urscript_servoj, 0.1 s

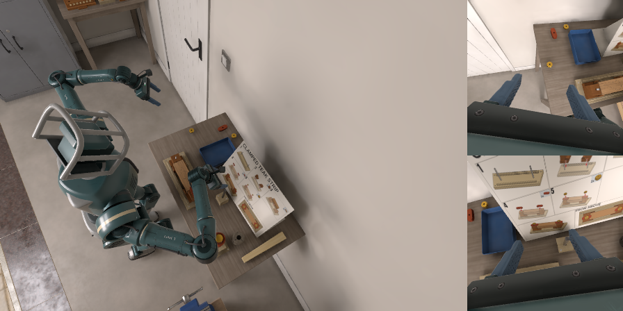R joints 103 49 -105 124 -121 73 82, 492 -171 1022, 58 0 -81, -1 -100 0, 82. L joints 87 99 -71 129 -86 65 10, 402 354 1099, 57 -23 -79, -38 -93 -1, 81. Torso joints 415. Base. Camera 205 -557 2189, 31 35 -88, 86 -50 10
servoj([1.8028, 0.8518, -1.8272, 2.1570, -2.1144, 1.2785, 1.4290]) # right
rq_move(65) # right
servoj([1.5170, 1.7195, -1.2392, 2.2511, -1.5036, 1.1318, 0.1759]) # left
rq_move(68) # left
set_torso([0.415])
set_base([0.000, 0.000, 0.0000])

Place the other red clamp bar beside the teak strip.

servoj([1.8051, 0.8506, -1.8261, 2.1627, -2.1148, 1.2835, 1.4340]) # right
servoj([1.5181, 1.7278, -1.2397, 2.2537, -1.4992, 1.1290, 0.1707]) # left
set_base([0.029, -0.011, -0.0003])
